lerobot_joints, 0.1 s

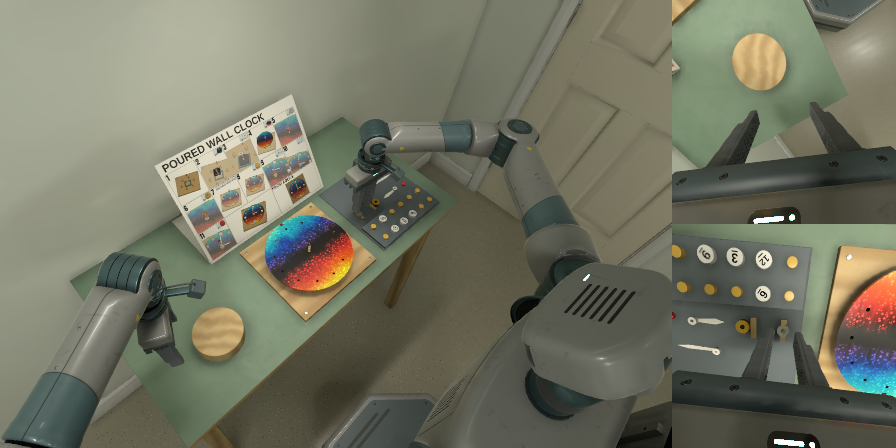R joints 81 53 -84 103 -95 90 -125, 598 -325 48, 0 0 -100, 10 100 0, 31. L joints 106 49 -102 106 -80 87 -60, 585 284 158, 0 -1 -100, -90 44 0, 80. Torso joints 649. Base. Camera 198 318 980, 35 -47 -81, -73 -68 8
{"right_j1.pos": 81.3, "right_j2.pos": 52.9, "right_j3.pos": -84.3, "right_j4.pos": 102.8, "right_j5.pos": -95.3, "right_j6.pos": 89.7, "right_j7.pos": -124.7, "right_grip.pos": 24, "left_j1.pos": 106.0, "left_j2.pos": 49.5, "left_j3.pos": -102.2, "left_j4.pos": 106.2, "left_j5.pos": -80.1, "left_j6.pos": 86.8, "left_j7.pos": -60.5, "left_grip.pos": 63, "t1.pos": 649.3, "forward.pos": 0.0, "left.pos": 0.0, "turn_left.pos": 0.0}

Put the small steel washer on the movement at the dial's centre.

{"right_j1.pos": 80.3, "right_j2.pos": 52.9, "right_j3.pos": -84.7, "right_j4.pos": 102.2, "right_j5.pos": -96.2, "right_j6.pos": 88.7, "right_j7.pos": -128.7, "right_grip.pos": 24, "left_j1.pos": 105.8, "left_j2.pos": 49.4, "left_j3.pos": -102.3, "left_j4.pos": 106.2, "left_j5.pos": -80.4, "left_j6.pos": 86.8, "left_j7.pos": -60.5, "left_grip.pos": 63, "t1.pos": 649.3, "forward.pos": 0.0, "left.pos": 0.0, "turn_left.pos": 0.0}
